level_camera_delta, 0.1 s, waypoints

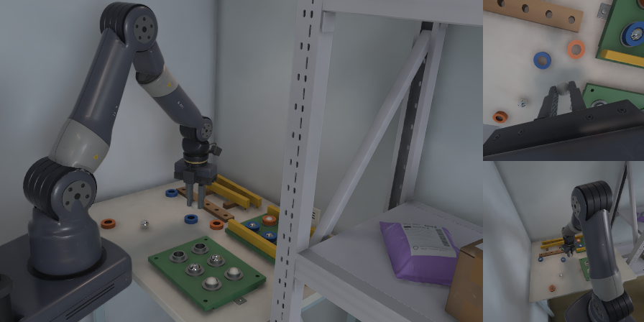R -102 588 1184, 0 100 1, 93 0 -36, 23. Base. Camera 1481, 2 36 93, 100 -5 0

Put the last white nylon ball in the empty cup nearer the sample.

R511501446499518500477 B500500500
